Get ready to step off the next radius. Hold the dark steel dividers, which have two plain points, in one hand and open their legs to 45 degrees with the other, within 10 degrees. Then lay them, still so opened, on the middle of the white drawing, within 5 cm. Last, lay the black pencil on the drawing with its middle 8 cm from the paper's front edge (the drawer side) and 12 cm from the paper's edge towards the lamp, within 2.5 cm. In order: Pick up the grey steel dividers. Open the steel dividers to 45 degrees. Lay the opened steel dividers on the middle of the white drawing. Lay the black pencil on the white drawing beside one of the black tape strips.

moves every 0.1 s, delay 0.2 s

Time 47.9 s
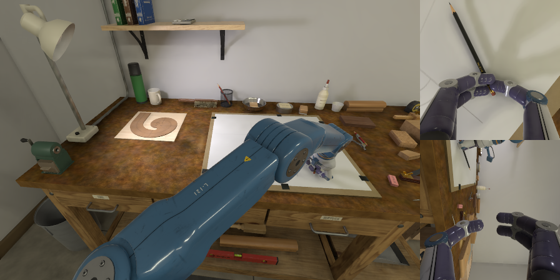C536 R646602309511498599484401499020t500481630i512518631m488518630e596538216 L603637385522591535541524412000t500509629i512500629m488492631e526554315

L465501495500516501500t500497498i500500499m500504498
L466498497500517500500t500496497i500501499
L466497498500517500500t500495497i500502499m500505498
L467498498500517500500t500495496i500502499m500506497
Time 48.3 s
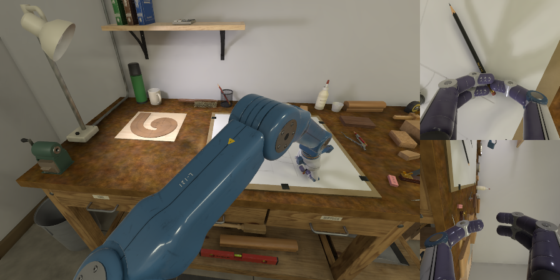C536 R646602309510498599484401499020t500481630i512518631m488518630e597539216 L594637384528591531525524406000t500509630i512498630m488493631e518542317

L466498498500518500500t500494496
L466498498500518501500i500502499
L467498498500517501500
L467498498500516501500
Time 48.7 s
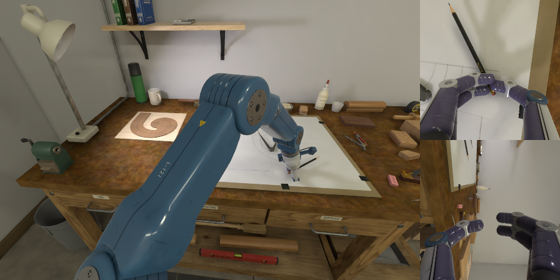C536 R646602309510498599484401499020t500481630i512518631m488518630e597539216 L578636383537591522496525403000t500509629i512499629m488492631e505534323

L469498498500514501500
L475498499500511501500
L483498499500507501500
L490498499500504501500t500495497i500501499
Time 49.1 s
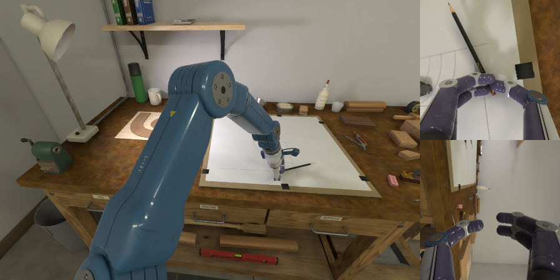C536 R646602309510498599484401499020t500481630i512518631m488518630e597539216 L565636381540591512472525407000t500509629i512500629m488492631e491532328

L495499499t500497498i500499500m500504498
Lt500498498
hold
L495498500
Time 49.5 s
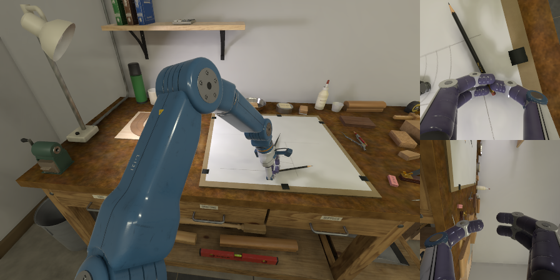C536 R646602309511498599484401499020t500481630i512518631m488518630e597539216 L562636381541591509465524409000t500509630i512499629m488492631e486532330

L488497502500502500500
L478496505500505500500
L466494509500508500500
L456493512500510501500
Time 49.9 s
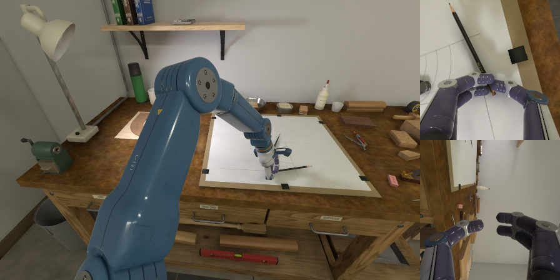C536 R646602309511498599484401499020t500481630i512518631m488518630e596539216 L560636382541591508464524410000t500509629i512498629m488493631e485532331

L451494513500511501500t500497498
L448495513500512501500t500496498i500501500
L448497513500512502500m500505497
L448498513499512502500t500495497i500502499
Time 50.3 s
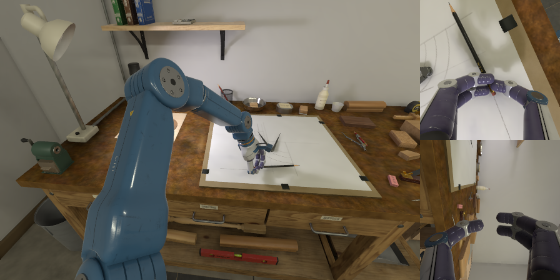C536 R646602309510498599484401499020t500481630i512518631m488518630e597539216 L545634386542591502451525416000t500509629i512498629m488493631e467535336

L448498512499512502500m500506497
L450498511500512501500t500494496i500502498m500506496
L456499508500510501500
L464499505500508502500i500502499m500507496
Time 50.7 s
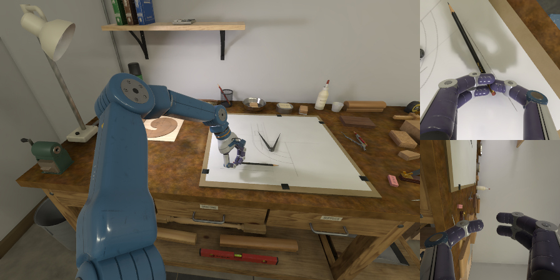C536 R646602309510498599484401499020t500481630i512518631m488518630e597539216 L525633392542591493436524427000t500509629i512499629m488493631e448544339

L474500502500505502500
L483502499500503501500
L487503498t500495497m500506497
L488505497500501501500t500497498i500500501m500505497
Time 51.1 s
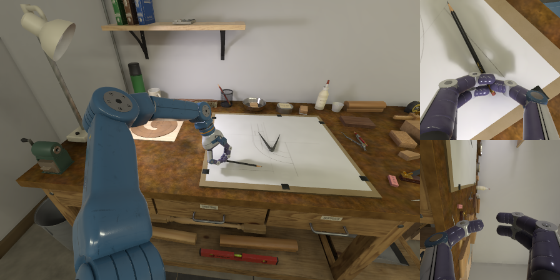C536 R646602309510498599484401499020t500481630i512518631m488518630e597539216 L512634396540591488427524436000t500509629i512500629m488492631e440551339

L489505497t500497499i500499501m500504498
L490504497500501501500
L492501496
hold
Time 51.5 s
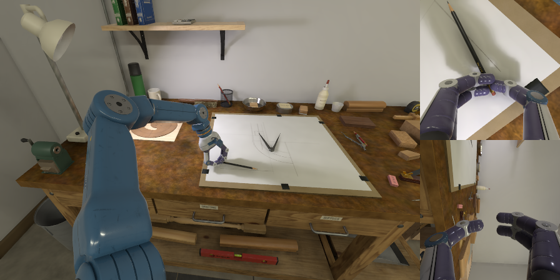C536 R646602309511498599484401499020t500481630i512518631m488518630e597539216 L509637397540591488425524438000t500509629i512499630m488493631e439553340

hold
hold
Lt500499499m500502499
Lt500501500m500501500
Lt500502500i500498500m500498500
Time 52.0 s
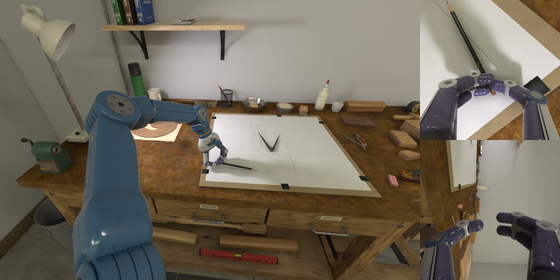C536 R646602309511498599484401499020t500481630i512518631m488518630e597539216 L508638397539591487425524438000t500509630i512499630m488492631e440553340

Lt500504500i500495500m500495500
Lt500510500i500486500m500489499
Li500486501
Lt500505500i500489501m500494500
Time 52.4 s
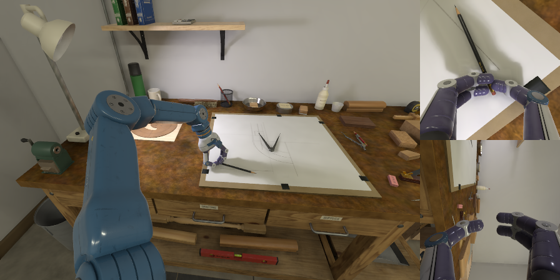C536 R646602309511498599484401499020t500481630i512518631m488518630e597539216 L508638397539591487425524438000t500511630i512497630m488491631e440553340

Lt500503500m500498500
hold
hold
hold
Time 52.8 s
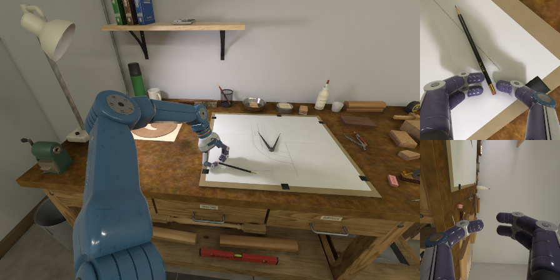C536 R646602309511498599484401499020t500481630i512518631m488518630e597539216 L508638397539591487425523438019t500518629i512483631m488482631e440553340

Lt500502501
L494497495
L494496495
L494495495
L493494495t500499500
L493492495
L494489495
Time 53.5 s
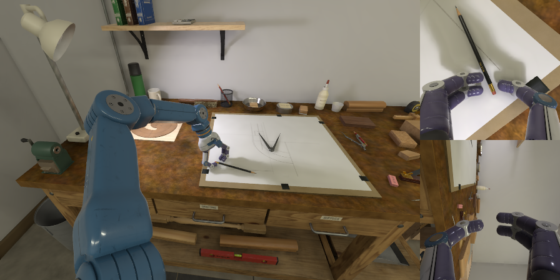C536 R646602309511498599484401499020t500481630i512518631m488518630e597539216 L509638397539591487425523438021t500521630i512482631m488482631e440553340

L494484495
L494479495
L498473495499499498500
L505465496498500494500
